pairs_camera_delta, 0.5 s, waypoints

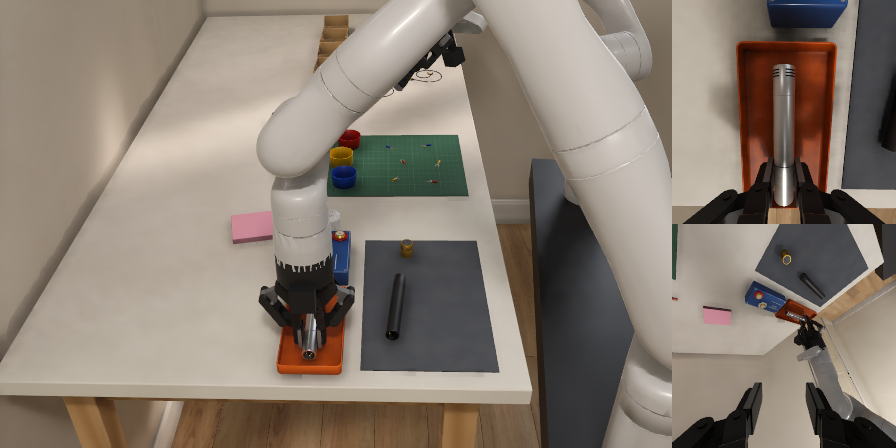R 86 -228 1079, -54 83 -13, 56 24 -79, 46. L -37 151 995, 4 81 58, 100 0 -6, 19. Camera 730, -4 -82 -58

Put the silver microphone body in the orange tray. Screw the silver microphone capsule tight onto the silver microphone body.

R: position x=+0 y=+0 z=+0 rotation rx=+0.2 ry=-0.7 rz=+0.2 | L: position x=+0 y=+7 z=+5 rotation rx=+0.6 ry=-0.3 rz=-0.7 grip=+17
